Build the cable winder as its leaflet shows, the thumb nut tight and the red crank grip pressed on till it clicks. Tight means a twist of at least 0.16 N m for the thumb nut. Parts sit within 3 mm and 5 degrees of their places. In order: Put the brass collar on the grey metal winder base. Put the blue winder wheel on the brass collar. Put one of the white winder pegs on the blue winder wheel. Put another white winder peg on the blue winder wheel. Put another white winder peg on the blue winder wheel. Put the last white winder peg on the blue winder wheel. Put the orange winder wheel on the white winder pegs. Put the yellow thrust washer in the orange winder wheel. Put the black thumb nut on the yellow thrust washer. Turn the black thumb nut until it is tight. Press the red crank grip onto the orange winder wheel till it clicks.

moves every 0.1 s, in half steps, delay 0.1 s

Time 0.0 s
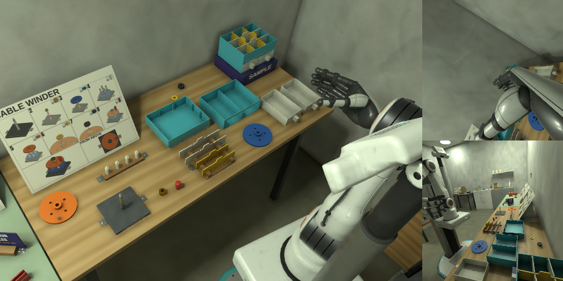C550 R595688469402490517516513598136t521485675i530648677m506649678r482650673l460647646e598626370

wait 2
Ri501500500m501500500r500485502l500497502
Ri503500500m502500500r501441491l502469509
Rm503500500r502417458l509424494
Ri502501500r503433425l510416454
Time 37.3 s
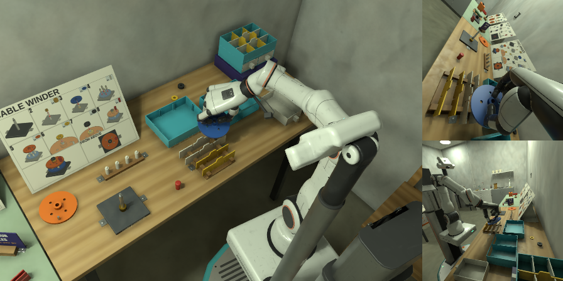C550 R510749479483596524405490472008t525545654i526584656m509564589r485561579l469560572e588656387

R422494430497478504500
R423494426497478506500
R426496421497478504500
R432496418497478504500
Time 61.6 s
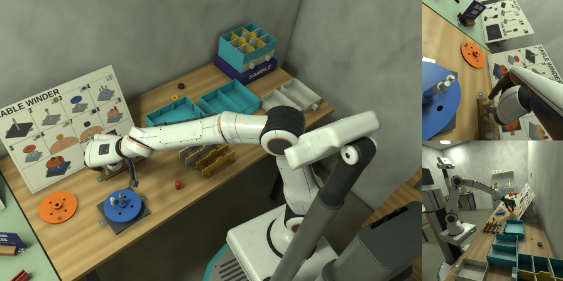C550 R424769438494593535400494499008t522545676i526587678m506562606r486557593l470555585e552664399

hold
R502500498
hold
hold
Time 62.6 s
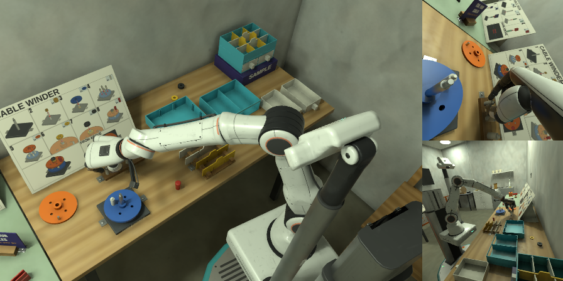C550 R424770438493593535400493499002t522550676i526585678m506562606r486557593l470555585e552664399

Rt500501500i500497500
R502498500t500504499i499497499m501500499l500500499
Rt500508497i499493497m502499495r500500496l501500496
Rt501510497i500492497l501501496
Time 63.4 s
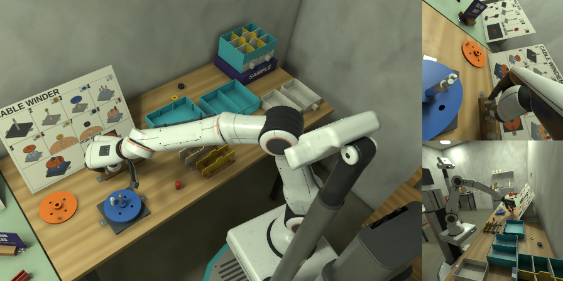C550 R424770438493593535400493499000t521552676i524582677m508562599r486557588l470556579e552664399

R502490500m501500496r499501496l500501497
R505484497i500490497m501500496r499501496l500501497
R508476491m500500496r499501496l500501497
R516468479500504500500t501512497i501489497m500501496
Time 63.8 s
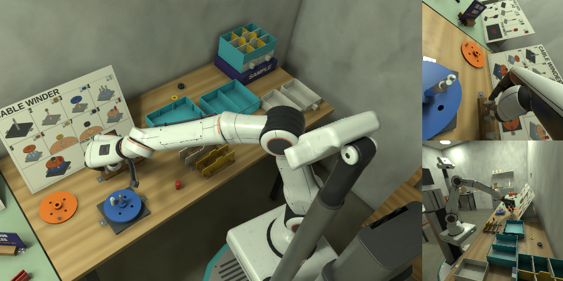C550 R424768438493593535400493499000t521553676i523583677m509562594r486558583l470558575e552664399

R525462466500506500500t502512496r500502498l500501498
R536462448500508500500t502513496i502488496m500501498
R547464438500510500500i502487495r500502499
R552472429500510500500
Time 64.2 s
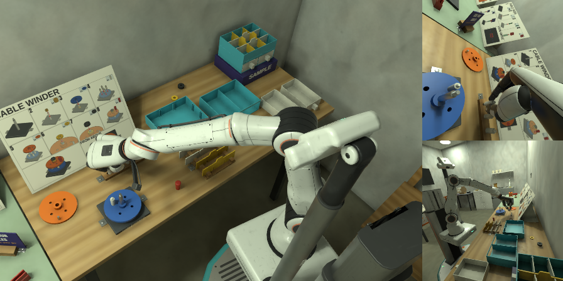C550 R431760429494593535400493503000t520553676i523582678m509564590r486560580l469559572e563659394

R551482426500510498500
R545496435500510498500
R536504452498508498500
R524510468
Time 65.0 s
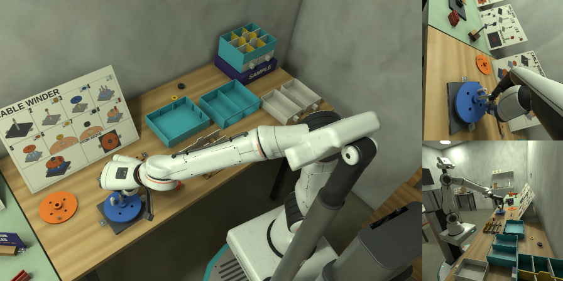C550 R444760411498594535401493512000t520553676i523582677m509564589r486561579l469559572e573657390

hold
R502498500
hold
hold
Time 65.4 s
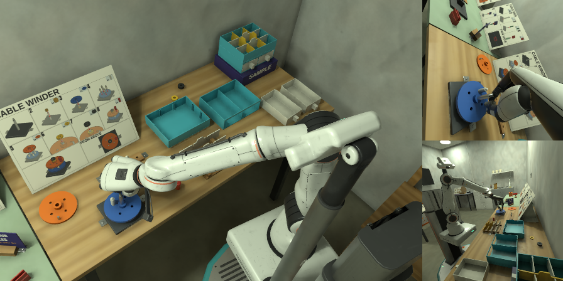C550 R444761411499594535401494512000t520553676i523582677m509564589r486561579l469559572e573657390

R502500500
R502504498500500502500
R503508496
R503508496502500502500
R502508498
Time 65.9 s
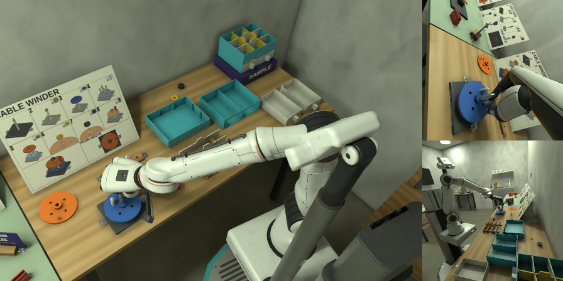C550 R444762411498593535401493512000t520553676i523582677m509564589r486561579l469559572e572657390

R502508500
R502506500
R502506500
R502506500
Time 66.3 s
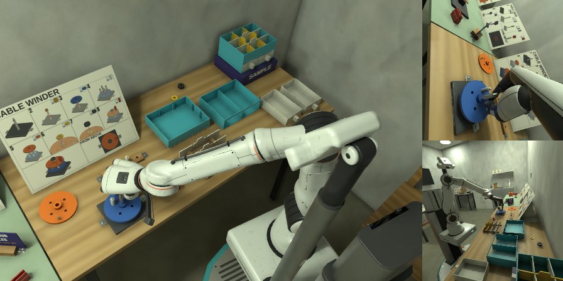C550 R444764411497593536401493512000t520553676i523582677m509564589r486561579l469559572e572658390

R502506500
R502506500t501514495
R502506500
R502498500
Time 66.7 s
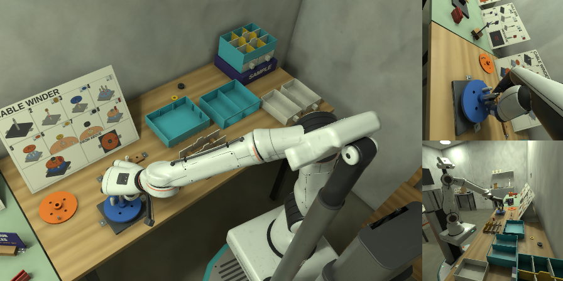C550 R444765411497593536401492512000t519553676i523582677m509564589r486561579l469559572e571658390

hold
hold
hold
hold
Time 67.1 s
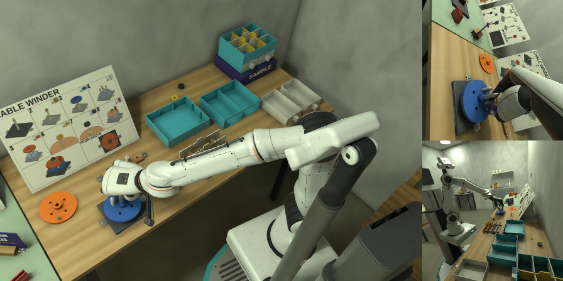C550 R444765411497593536401493512000t519553676i523582677m509564589r486561579l469559572e571658390

hold
Rt502512496i502488496
Rt501505499i501495499
Rt500499500i500501500
hold
Rt500499500i499502500
Rt500498500i499502500
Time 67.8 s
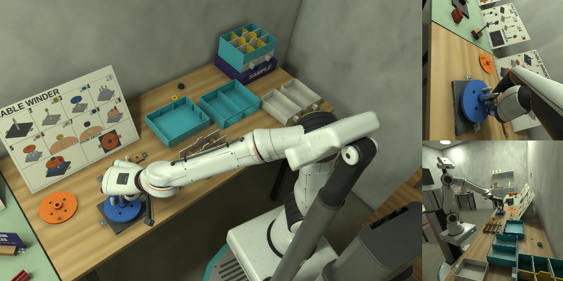C550 R444765411497593536401493512001t518551676i523584677m509564589r486561579l469559572e571658390

hold
Ri500501500
Rt502496500i500501500m500497505r500500504l501498505
R502496500m500498510r500498505l500498505
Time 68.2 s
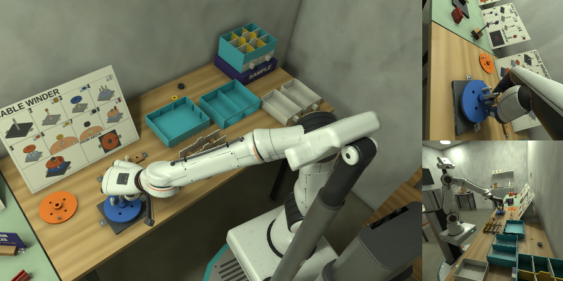C550 R444765411497593536401493512004t518549676i522586678m509563590r486561580l469559572e571658390

R502492500t502497500i499501500m499501508r500497510l501497508
R500482502m500500505r500499506l500499505
R499474506i500501500m500500503r500500505l500500504
R497470518m500500503r500500503l501500502
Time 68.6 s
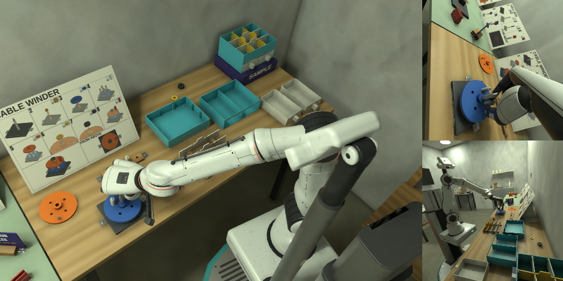C550 R444763411497593536401493512007t520546676i522587678m509562599r486558589l469556580e572658390

R492470533498502500500m499500503r500500503l501500502
R484476552m499500503r500499502l501500502
R479484567500502498500m500500503r500499502l500500502
R474494581500504498500m500501503
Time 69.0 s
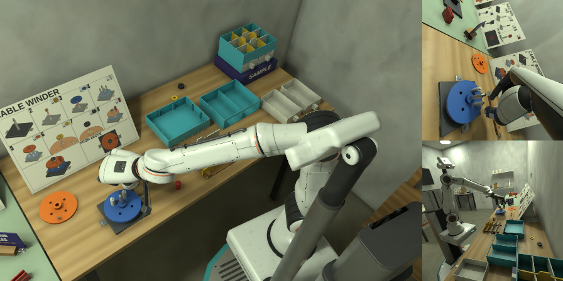C550 R441757417498594535401493513007t521546676i522588678m509561602r486558592l470556583e572658391

R470502590
R473510586500502502500m500500501
R478514573500502502500
R484514554
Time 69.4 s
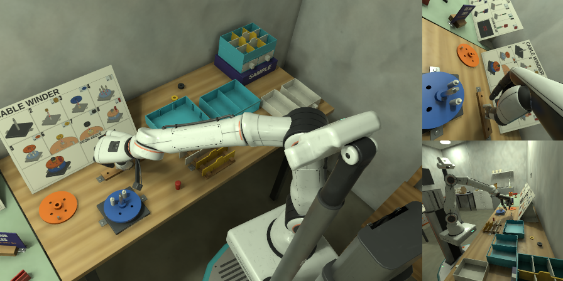C550 R435758436500594535401494515008t521546676i522588678m509562605r486557594l469556584e563660395

R491512537502502500500
R496510522
R498508508
hold
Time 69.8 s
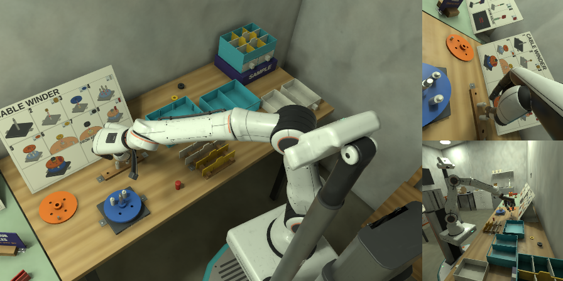C550 R431761445501594535401495516008t521546676i522588678m509562605r486557594l469556584e557662398

R502500498
hold
hold
R502502500500500502500
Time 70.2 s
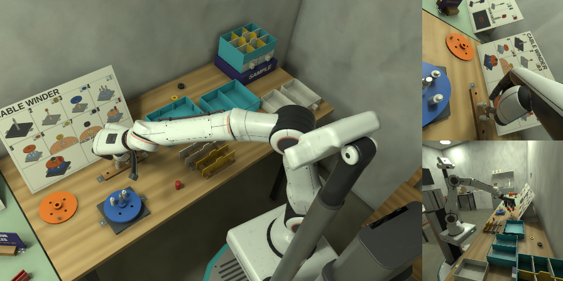C550 R431762445500594535401494516008t521546676i522588678m509562605r486557594l469556584e557662398

R502506498
R502514498
R502520498
R502524500
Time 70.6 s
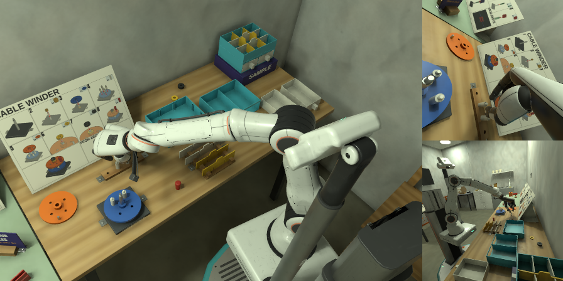C550 R431765444500594535402494516008t521546676i522588678m509562605r486557594l469556584e557662399

R502522500
R502516500
R502510498
hold
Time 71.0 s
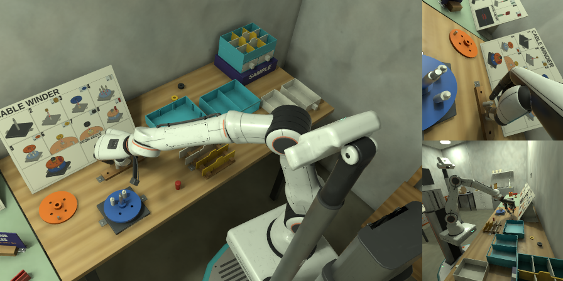C550 R431769444500594535402494516008t521546676i522588678m509562605r486557594l469556584e555663399

R502500500
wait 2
Rt501501500i500499500
Rt501503501i500497501
hold
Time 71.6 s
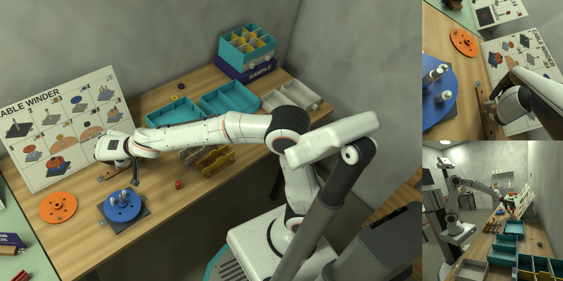C550 R431770444500594535402494516007t521546676i522588678m509562605r486557594l469556584e555663399

Rt500504500i500495500
Rt500505500i500493500
Rt500505500i501494500
Rt500502499i500497499
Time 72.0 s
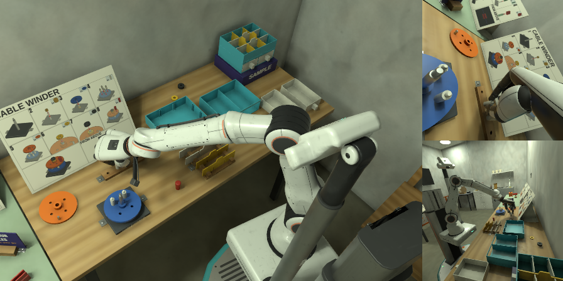C550 R431770444500594535402494516000t521550677i522582679m509562605r486557594l469556584e555663399

Rt501507497i502492496m500500498r500500498l501500498
Rt501513495i502487495m500499495r500500496l501501496
Rt501515495i502486495r500500496
Rm500500495r500500496l501501496
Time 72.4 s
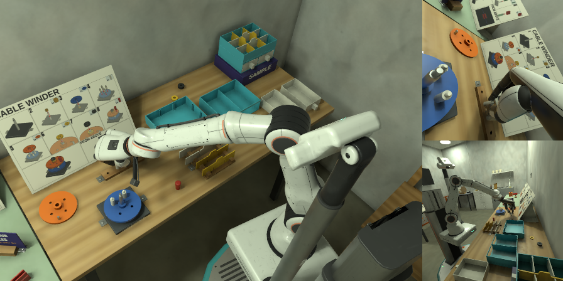C550 R431770444500594535402494516000t521551676i523581678m509561602r486557591l470557581e555663399

Rm500500495r500500496l501501497
Rr500500496l500501497
R502494498m500500496r500501496l500501497
R502492498m500500496r500501496l500501497
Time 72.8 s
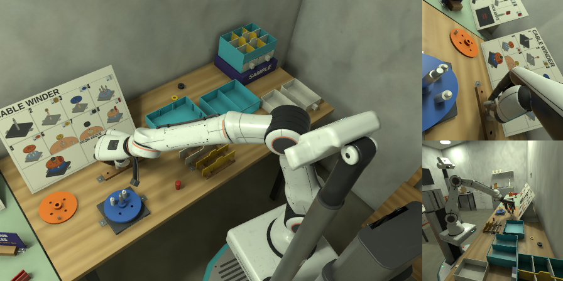C550 R431770444500594535402494516000t521552676i523581678m509561597r486557586l470558577e555663399

R503484496
R504476491500498500500t502514496m500500496r499501497l500501497
R506462479500496502500
R510454467500494500500m500501497r499502498
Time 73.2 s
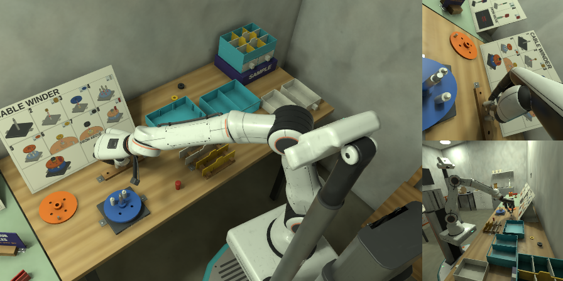C550 R432765442499594535401493515000t521552676i523581678m509562591r486558581l469559573e558661398

R514446450500492500500
R514442436498488500500m500502498r500502499l500500499
R519440424498488500500
R521442414498486498500
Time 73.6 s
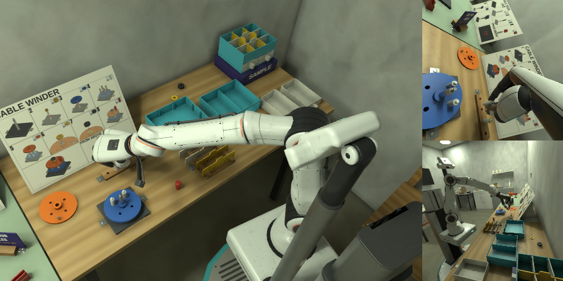C550 R435752429495594535401492507000t522552676i523581678m509564589r486560580l469560572e568658394

R521448410500486498500
R520450408498486500500
R521456412498488500500
R520460416498488498500
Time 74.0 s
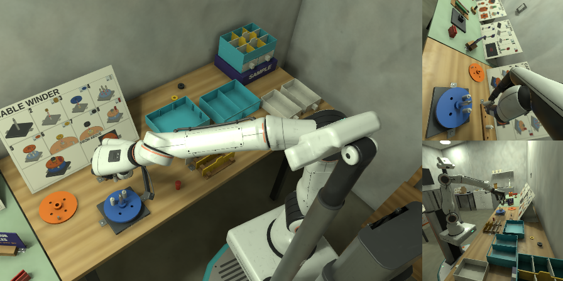C550 R439742409491593535400492497000t522552676i523581678m509564589r486561580l469560572e578657391

R516472428498490498500
R513486443498492498500
R509504463498494498500
R506516479498496500500
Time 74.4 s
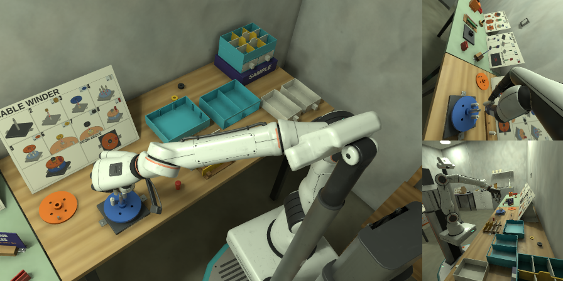C550 R442738397490593535401493490000t522552676i523581678m509564589r486561580l469560572e582656390

R504528491
R503536496
R500538500
R502538500
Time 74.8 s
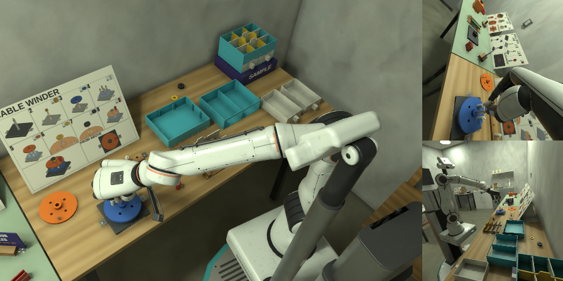C550 R443745395490593534401493489000t522552676i523581678m509564589r486561580l469560572e581656390

R502538500
R502536500
R502536500
R502534500
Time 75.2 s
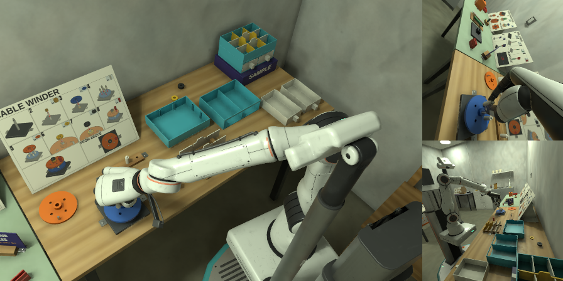C550 R442754395490594534401493489000t522552676i523581678m509564589r486561580l469560572e578657390

R502528500
R502520500
R502514502
R502510502
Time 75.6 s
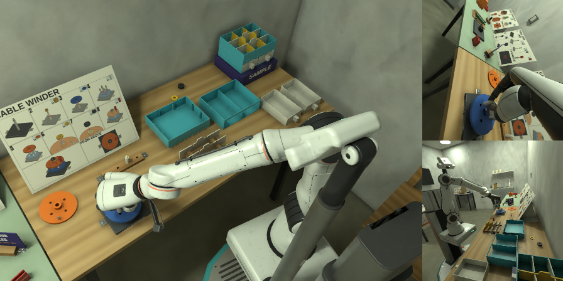C550 R442759395490594534401493489000t522552676i523581678m509564589r486561580l469560572e576657390

hold
hold
hold
R502500500
R502506500
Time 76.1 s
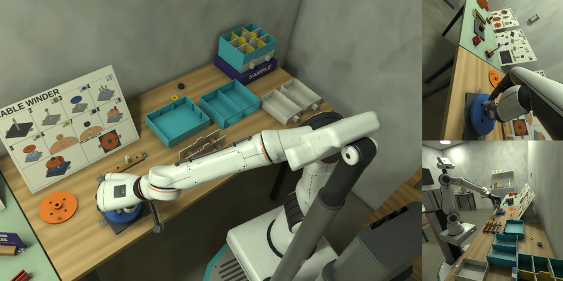C550 R442760395490594534401493489000t522552676i523581678m509564589r486561580l469560572e575657390

R502510500502498500500
R502508500
R502506500
R502506500
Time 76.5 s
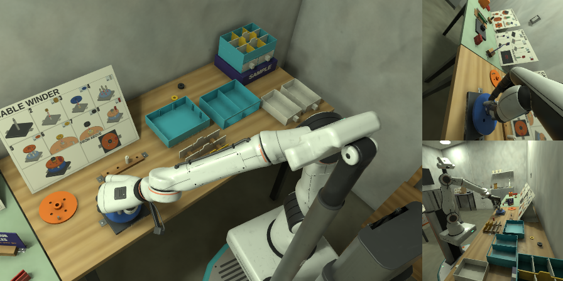C550 R443762395490593535401493488000t522552676i523581678m509564589r486561580l469560572e574657390

R502506500
R502506502
R502506500
R502506500
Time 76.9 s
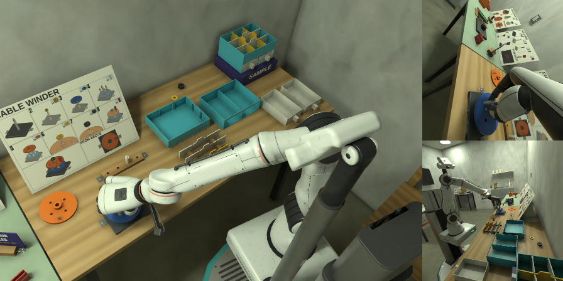C550 R443764395490593535401493489000t522552676i523581678m509564589r486561580l469560572e574657390

R502506500
hold
R502498500
hold
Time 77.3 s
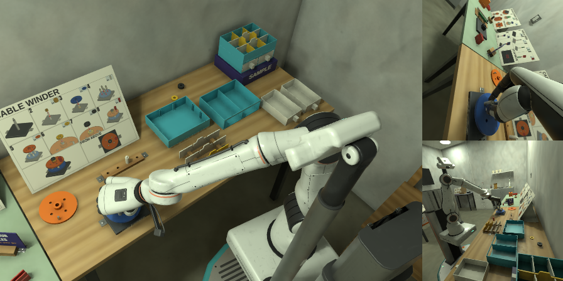C550 R443764395490593535401493489000t521552676i523581678m509564589r486561580l469560572e573657390

hold
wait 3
Rt501508498i501492498
Rt500501500i500499500
Rt500499500i500501500
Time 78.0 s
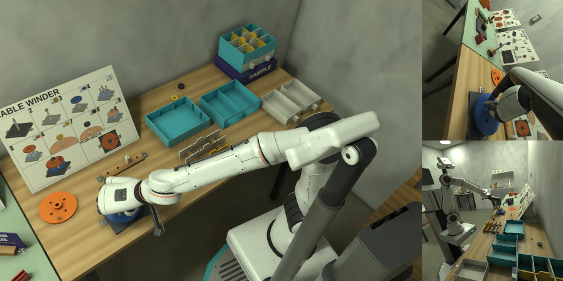C550 R443764395490593535401493489000t521552676i522582678m509564589r486561580l469560572e574657390

R502500502t500498500i500501500
Rt500498500i500502500
Rt500498500i499502500
Rt500497500i499504500
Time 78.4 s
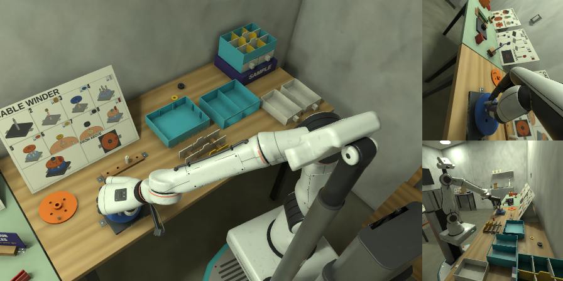C550 R443764395490593534401493489004t521549677i523583678m509564589r486561580l469560572e573657390

Rm500500503r500498503l500499502
Rm500498510r500499505l501497507
Rm500499507r500499505l501498505
R502496500t501499500m500497507r500498509l502497505
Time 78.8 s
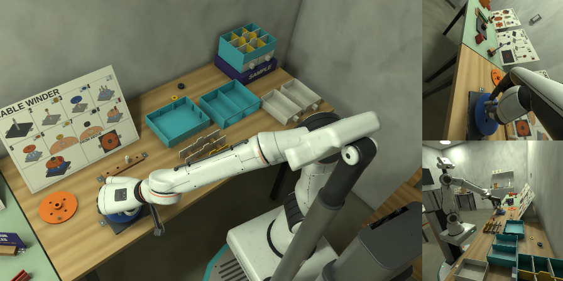C550 R443764395490593534401493489007t521546676i522587679m510563593r486559583l469558575e573657390

R502492500m499498506l501498504
R502484500r500499506l501498504
R502470500m499500503
R502456502m500501503r500500502l500500502
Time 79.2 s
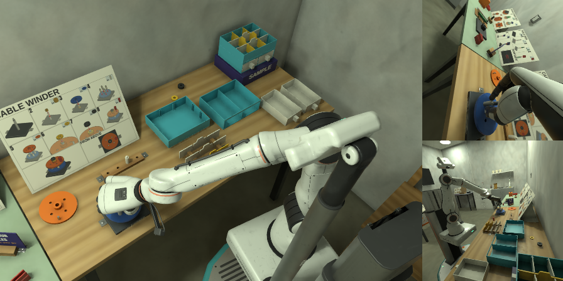C550 R443762395490593535401493488007t522545676i522587679m509560602r486557592l470554582e575657390

R502442502l500501502
R502436511500498500500i501500499m499501502
R501440527500494498500m499501501
R502456545498492498500i500501500
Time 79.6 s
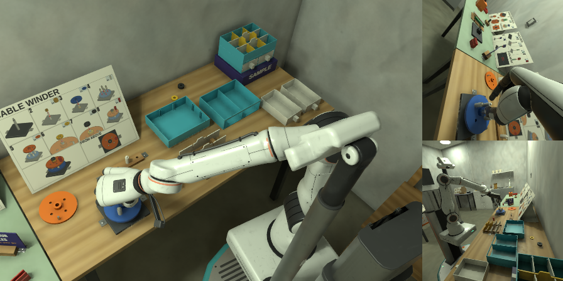C550 R443750397489593535401493487007t522545676i523587678m508561605r486557594l470555584e580657390

R500472561496488497500
R501488569498484498500
R500500575498482500500
R500510575498484500500
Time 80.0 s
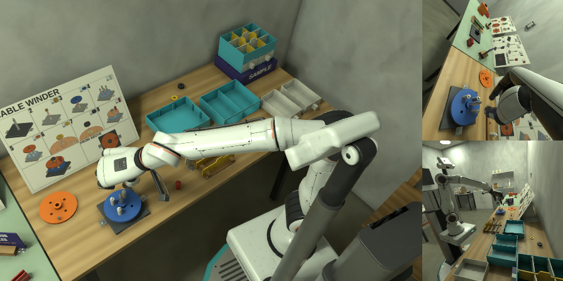C550 R442745411487594532403494477008t522545676i523588678m508562605r486557594l470555584e580657391

R500514575500484500500
R500512575500482502500
R501512578500482502500i501500500
R502520584500482500500m499500500
